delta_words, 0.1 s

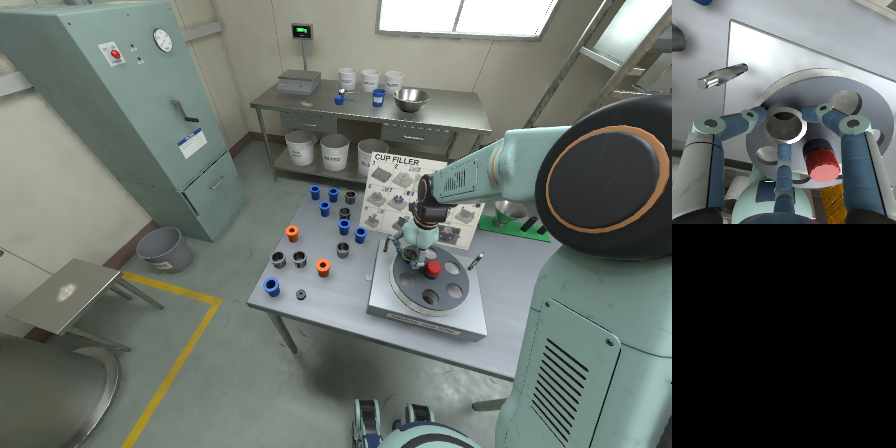R 226 573 382, 0 100 1, 89 1 -46, 45, tips 0 -30 145, 27 15 146, -26 15 145. Base. Camera 706, 0 75 66, 100 0 0

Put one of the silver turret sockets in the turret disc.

R left 1 down 7 tipaway 0 close 14t500523491i470483484m528484485 B500500500
